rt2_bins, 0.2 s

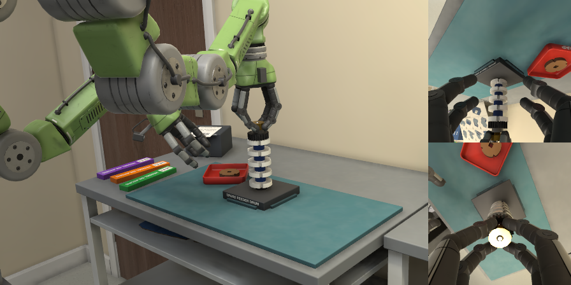R 586 3 1066, 0 -1 -100, 90 -43 0, 7, tips 19 -11 145, 18 12 146, -18 11 145, -18 -11 145. L 488 101 1009, 44 -43 -79, 69 72 0, 65, tips 18 40 146, 18 -40 147, -18 -40 147, -18 40 147. Base. Camera -279 -789 1353, 65 71 -27, 72 -69 -7

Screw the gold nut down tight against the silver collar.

0 128 128 128 128 128 137 205 128 124 129 128 133 129 128 133 129 128 122 129 128 128 128 128 128 128 124 128 128 128 128 128 128 128 128 128 128 128 128 128 128 128
